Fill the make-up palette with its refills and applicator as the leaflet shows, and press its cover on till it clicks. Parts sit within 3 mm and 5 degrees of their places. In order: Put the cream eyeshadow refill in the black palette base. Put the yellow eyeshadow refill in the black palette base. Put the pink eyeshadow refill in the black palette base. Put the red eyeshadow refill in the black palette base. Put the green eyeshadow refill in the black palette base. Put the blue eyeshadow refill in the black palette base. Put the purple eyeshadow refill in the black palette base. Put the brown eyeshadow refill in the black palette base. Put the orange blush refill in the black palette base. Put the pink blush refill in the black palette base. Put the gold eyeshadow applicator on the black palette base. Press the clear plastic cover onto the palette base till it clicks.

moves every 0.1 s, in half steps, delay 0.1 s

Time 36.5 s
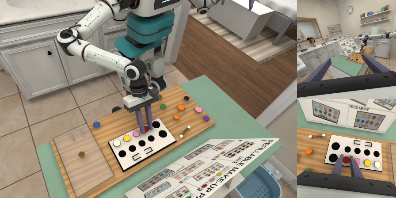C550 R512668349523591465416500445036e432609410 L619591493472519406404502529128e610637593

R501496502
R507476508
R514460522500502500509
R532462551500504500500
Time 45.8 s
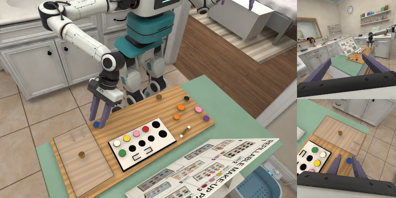C550 R460661352474591467423500564042e418588418 L619591493472519406404502529128e610637593

R491522512500510500500
R496514505
hold
hold
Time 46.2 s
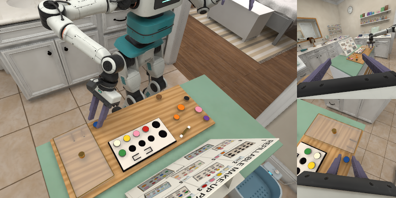C550 R458664353472591469426500567042e418588418 L619591493472519406404502529128e610637593

hold
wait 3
R498512501
R496524500
R496526500
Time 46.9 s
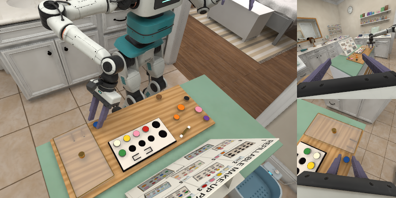C550 R458667353472591469426500567042e418588418 L619591493472519406404502529128e610637593

R498522501
R500512500
R500504500
hold
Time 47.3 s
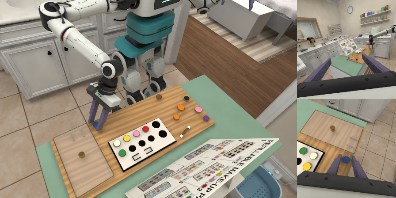C550 R458670353472591469426500567042e418589418 L619591493472519406404502529128e610637593

R500500500500500500460
R500500500500500500460
R500500500500500500460
hold
R500500500500500500470
hold
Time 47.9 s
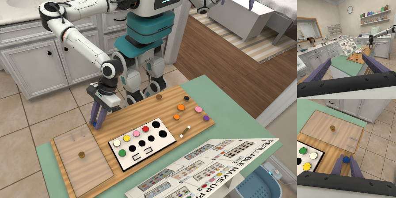C550 R458670353472591469426500567026e418589418 L619591493472519406404502529128e610637593

R500494500
R504474498500498500500
R512452493500496500500
R539446475501486502500
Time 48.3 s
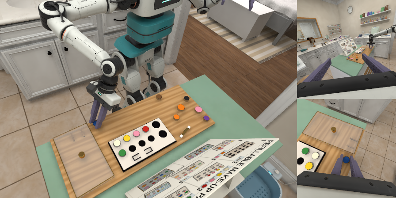C550 R459664352473591468425501566026e418588418 L619591493472519406404502529128e610637593

R568454457501474502500
R584474445500468500500
R590490440500466500500
R594498438498466501500
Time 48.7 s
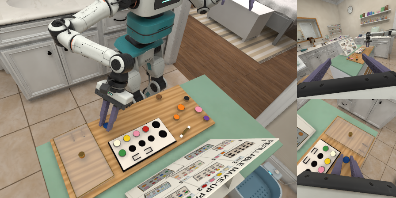C550 R476658342480591465412500548026e430606411 L619591493472519406404502529128e610637593

R595502440497464499500
R588510444497466499500
R575518450497472499500
R550528466497480499500
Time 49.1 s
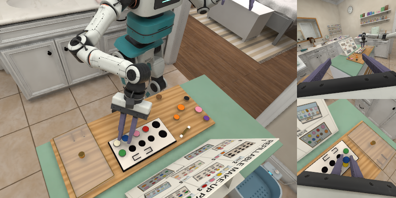C550 R495660330489591461403500525026e446614404 L619591493472519406404502529128e610637593

R524532482497490499500
R508522493
hold
hold
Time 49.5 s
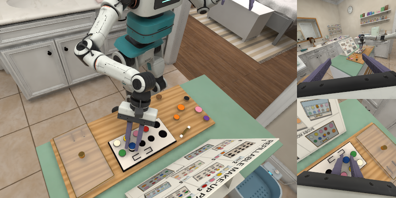C550 R498664328491591459402500521026e449616404 L619591493472519406404502529128e610637593

R500500500
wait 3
R500508500
R503514501
R503514501
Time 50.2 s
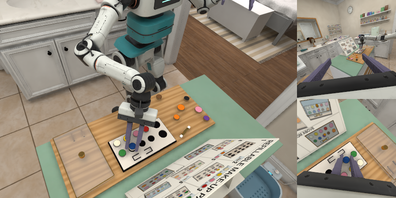C550 R498666328491591459402500521026e449616404 L619591493472519406404502529128e610637593

R500512500
R497512499
R500512500
R500508500
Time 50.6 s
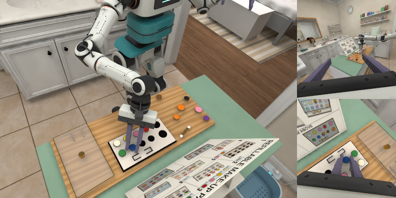C550 R498668328491591459402500521026e449617405 L619591493472519406404502529128e610637593

hold
hold
R500500500
hold
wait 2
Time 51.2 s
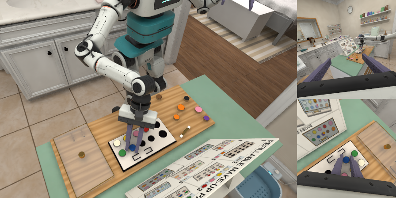C550 R498668328491591459402500521026e449617405 L619591493472519406404502529128e610637593

R500502500500500500510
R500502500500500500507
hold
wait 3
R500492500
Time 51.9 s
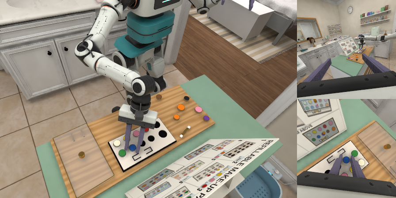C550 R498668328491591459402500521033e449617405 L619591493472519406404502529128e610637593

R503470501500498500500
R518448508500492500509
R549442524500484500500
R577452538500476500500
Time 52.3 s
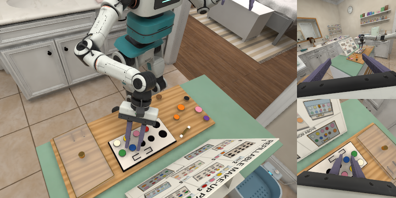C550 R501660329493591459401500517033e450615403 L619591493472519406404502529128e610637593

R593474545498472501500
R598490547500468500500
R601498548500468500500
R601500548500468500500
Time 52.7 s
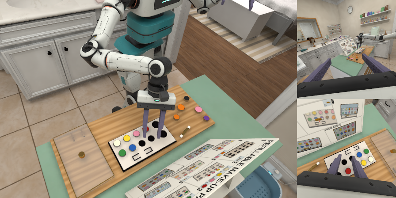C550 R521655339502591458400500495042e458616402 L619591493472519406404502529128e610637593

R602502550500466500500
R602500550499466498500
R602500550499468498500
R601500548500468500500
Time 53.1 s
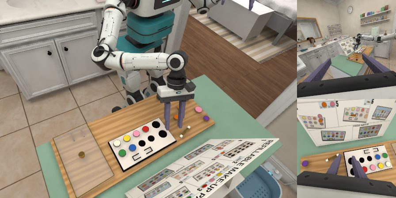C550 R543655350512590459404500470042e470618401 L619591493472519406404502529128e610637593

R601500548500468500500
R601500548499466498500
R600502551501466497500
R596508548502468499500
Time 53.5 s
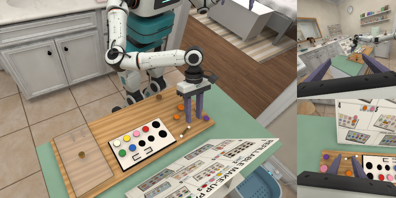C550 R568655362524590464416500445042e483619402 L619591493472519406404502529128e610637593

R589522543500472500500
R570534533499478498500
R537540519499488498500
R513534507
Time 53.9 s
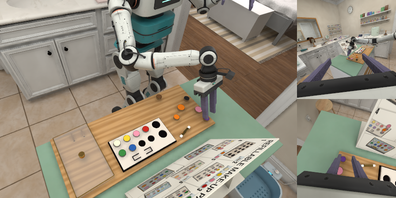C550 R583661369529590468426500433042e492620405 L619591493472519406404502529128e610637593

R503518501
hold
R500500500500498500500
hold
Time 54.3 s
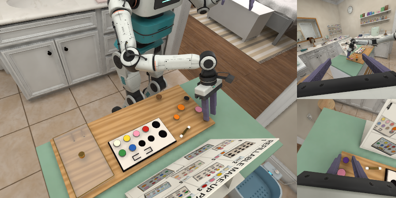C550 R583664369529590468427500432042e492621405 L619591493472519406404502529128e610637593

hold
hold
hold
R497512499
R497524499
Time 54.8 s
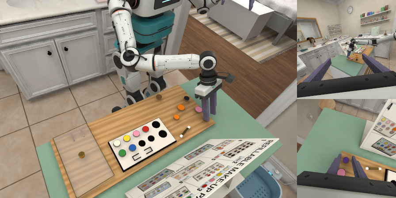C550 R583665369529590469427500431042e492622405 L619591493472519406404502529128e610637593

R500528500
R500522500
R500512500
hold
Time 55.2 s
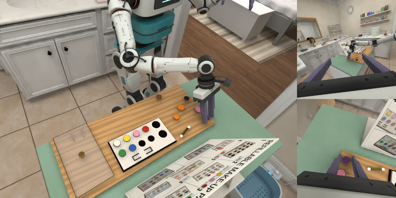C550 R583669369529590469427500432042e491623406 L619591493472519406404502529128e610637593

hold
R499500503500500500460
R499500503500500500460
R500500500500500500460
hold
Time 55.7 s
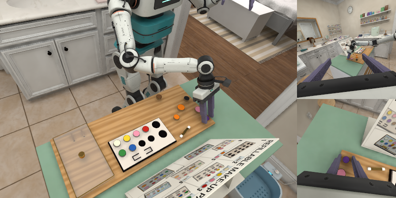C550 R583670369529590469427500432036e491623406 L619591493472519406404502529128e610637593

R500500500500500500464
R500500500
R500496500
R499476498
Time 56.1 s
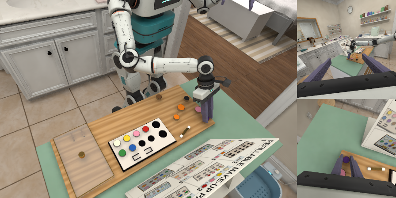C550 R583669369529590469427500432026e491623406 L619591493472519406404502529128e610637593

R494452497
R472438486500502500500e485484490
R448438476500504500500
R427458466500506500500
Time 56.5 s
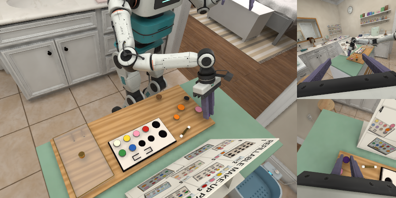C550 R577657366529590468426500433026e488620404 L619591493472519406404502529128e610637593

R415480460500506500500
R408494456501506502500
R408498456501506502500
R408500456500506500500
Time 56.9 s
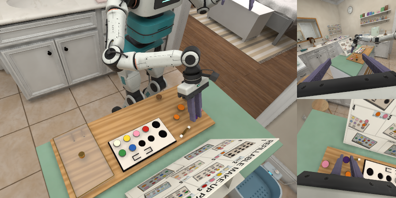C550 R555655356527590466423500436026e472618401 L619591493472519406404502529128e610637593

R408500456500506500500
R408500456501506502500
R408500456501508502500
R410500455500508500500
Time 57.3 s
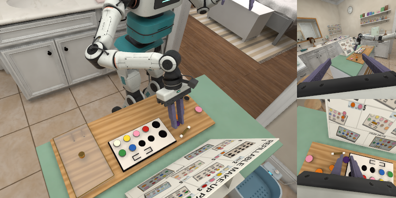C550 R535655346525590465420500441026e456616402 L619591493472519406404502529128e610637593

R408502456500506500500
R408504456500506500500
R411508457500506500500
R422520460500506500500
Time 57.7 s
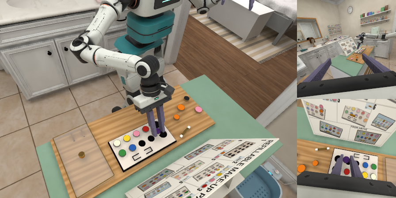C550 R518656338524590464417500444026e442611405 L619591493472519406404502529128e610637593

R435534469
R461540482
R483536493498502501500
R496522497
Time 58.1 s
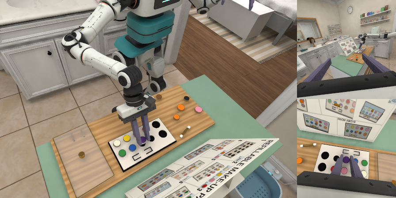C550 R509663333524590464416500445026e437611408 L619591493472519406404502529128e610637593

hold
hold
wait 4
R502504504502500499500
R505506504
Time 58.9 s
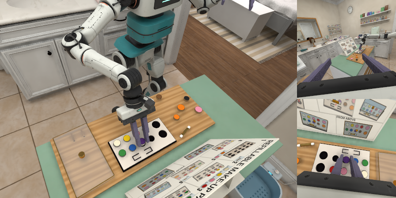C550 R509664333523590463416500446026e437611408 L619591493472519406404502529128e610637593

R504508503
R501506502
R500508500
R500510500
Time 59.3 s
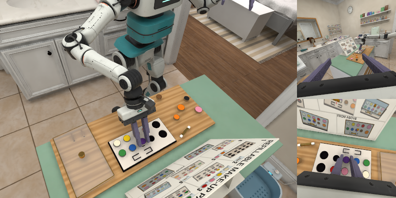C550 R509666334524590464416500446026e437612408 L619591493472519406404502529128e610637593

R500512500
R500512500
R500510500
hold
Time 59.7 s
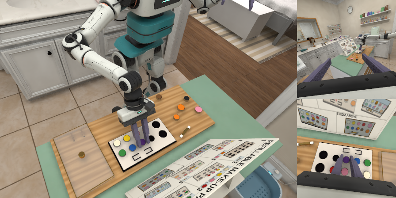C550 R509668334524590464416500446026e437612408 L619591493472519406404502529128e610637593

hold
R500500500
hold
hold
hold
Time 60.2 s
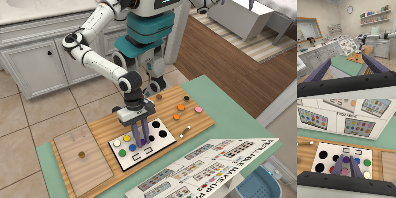C550 R509668334524590464416500446026e437612408 L619591493472519406404502529128e610637593

R500502500500500500510
R500502500500500500507
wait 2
R500492500
R502472504
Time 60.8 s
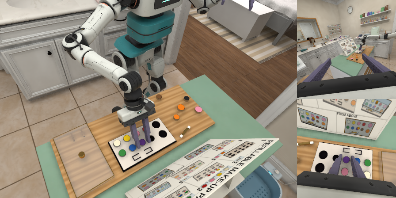C550 R509667334524590464416500446033e437612408 L619591493472519406404502529128e610637593

R506454519500500500509
R517454552
R525464580501500502500
R528482594
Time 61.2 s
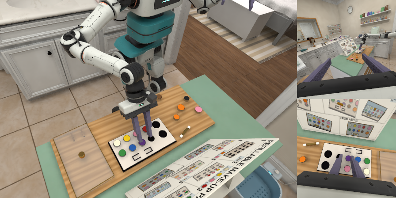C550 R512659342523590464416500446039e434609409 L619591493472519406404502529128e610637593

R530494597503500501500
R531500599
R530502597503500501500
R531502599
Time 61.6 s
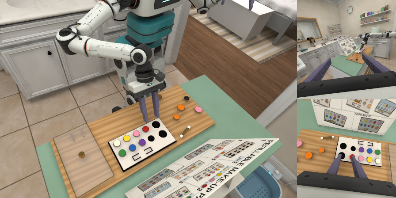C550 R519657366523591464416500446042e432608410 L619591493472519406404502529128e610637593

R531502599504500503500
R531504599
R531506595
R526514586503498501500
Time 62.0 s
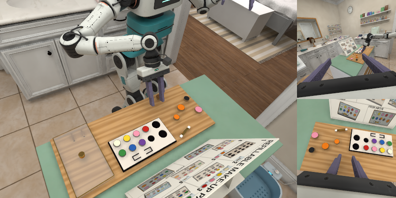C550 R525658385522591465416499446042e437613408 L619591493472519406404502529128e610637593

R521524568
R513532541503500501500
R506530519
R502516508502500499500
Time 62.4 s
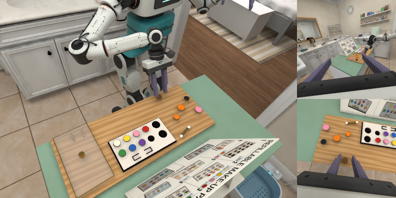C550 R528663397521592466416499446042e442619408 L619591493472519406404502529128e610637593

hold
hold
hold
hold
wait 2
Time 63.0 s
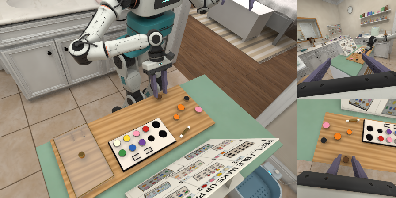C550 R528664397522592467416500446042e441619408 L619591493472519406404502529128e610637593

R501512497
R501524497
R502528499
R501522502
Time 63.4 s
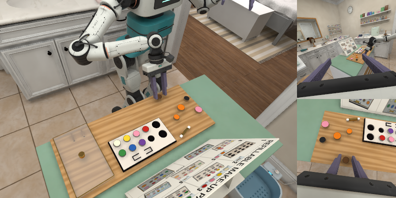C550 R528668397522592467416500446042e441620409 L619591493472519406404502529128e610637593

R500512500
R500504500
hold
R500500500500500500460
R500500500500500500460
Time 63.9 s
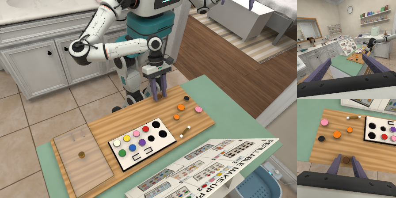C550 R529670397522592467416500446042e440620409 L619591493472519406404502529128e610637593

R500500500500500500460
R500500500500500500464
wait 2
R500496500
R498472496
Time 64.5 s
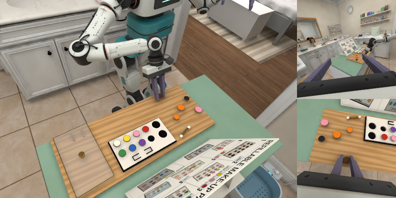C550 R529670397522592467416500446026e441620409 L619591493472519406404502529128e610637593

R497448486
R492442456
R486450423
R483470402
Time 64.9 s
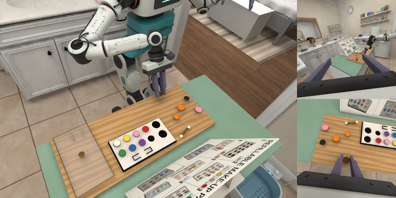C550 R527660390522592467416500446026e439615408 L619591493472519406404502529128e610637593

R481488394
R481496390
R480498391
R480500391
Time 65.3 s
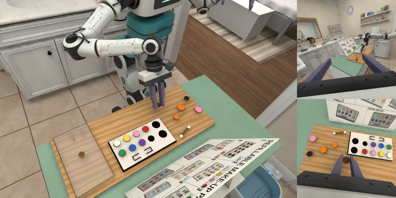C550 R523657367522592467416501445026e438612407 L619591493472519406404502529128e610637593

R480502392
R482512399
R486522412
R489532442
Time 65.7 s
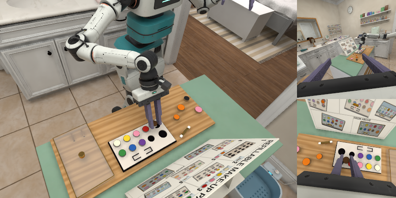C550 R519658345522592468416501445026e443613405 L619591493472519406404502529128e610637593

R495536473
R500526491
hold
hold
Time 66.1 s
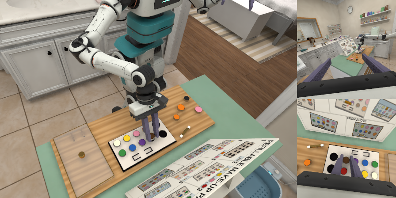C550 R518664339522592467416500446026e444615406 L619591493472519406404502529128e610637593

hold
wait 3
R499506503
R500512504
R501514502
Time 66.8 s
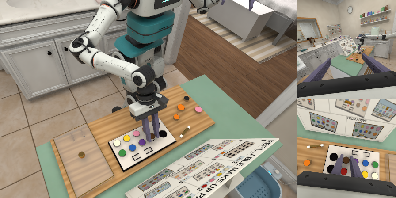C550 R518665340522592467416500446026e443615406 L619591493472519406404502529128e610637593

R500512500
R500512500
R500512500
hold
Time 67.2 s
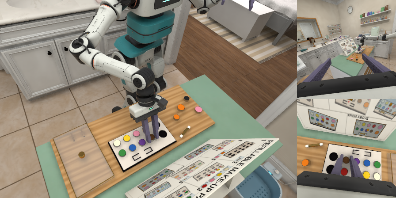C550 R518668339522592466416500446026e443616406 L619591493472519406404502529128e610637593

hold
hold
R500500500
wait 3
R500500500500500500510
R500500500500500500507
hold
